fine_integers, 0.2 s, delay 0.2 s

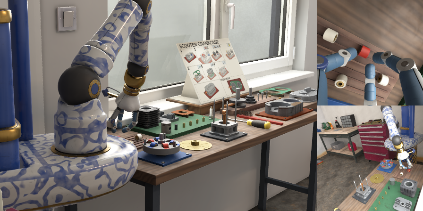R 349 432 55, -13 31 -94, 93 38 -1, 23, tips 0 -33 146, 12 6 147, -11 7 147. Base. Camera -354 -1316 567, 43 88 -22, 90 -44 1
34949,43183,5474,-15878,-23527,-2708,2349,0,-3257,14637,1193,645,14681,-1135,657,14681,0,0,0

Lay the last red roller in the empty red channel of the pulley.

34834,43243,3515,-15836,-23470,-2785,2349,0,-3261,14632,1206,643,14678,-1073,663,14693,-15,-2,1
